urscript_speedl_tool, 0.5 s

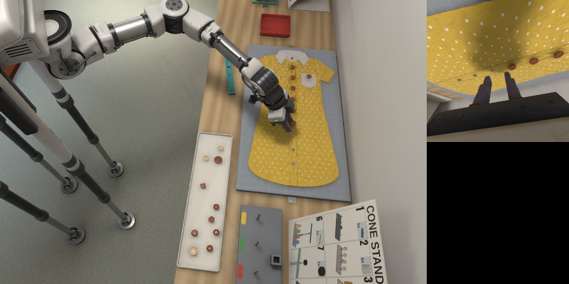R 258 912 572, 49 87 -12, 22 1 98, 30. Base. Camera 984, 0 88 48, 100 0 0

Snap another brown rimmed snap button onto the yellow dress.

speedl(in_tool([0.091, -0.212, -0.081, 0.10, -0.02, 0.20]), a=5)
rq_move(186)
set_base([0.000, 0.000, 0.000])
